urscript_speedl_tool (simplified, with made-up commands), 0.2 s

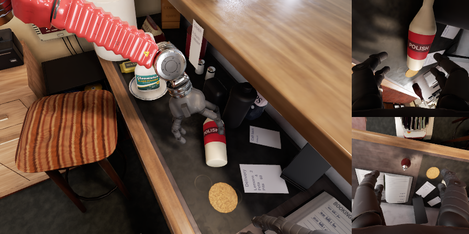R 178 349 -20, 0 100 0, -61 0 79, 126, tips 18 -74 147, 18 74 147, -18 74 147, -18 -74 147. L 94 494 309, 43 87 -23, 90 -43 4, 97, tips 19 57 147, 18 -56 146, -18 -56 147, -18 56 147. Camera 584, 4 81 59, 100 -4 0

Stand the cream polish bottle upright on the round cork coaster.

right: speedl(in_tool([0.000, 0.000, 0.000, 0.00, 0.00, 0.00]), a=5)
right: rq_move(0)
right: set_thumb([0.000, 0.000, 0.000])
right: set_index([0.000, 0.000, 0.000])
right: set_middle([0.000, 0.000, 0.000])
right: set_ring([0.000, 0.000, 0.000])
left: speedl(in_tool([0.020, 0.070, 0.054, 0.03, -0.02, 0.29]), a=5)
left: rq_move(57)
left: set_thumb([0.000, 0.000, 0.000])
left: set_index([0.000, 0.000, 0.000])
left: set_middle([0.000, 0.000, 0.000])
left: set_ring([0.000, 0.000, 0.000])
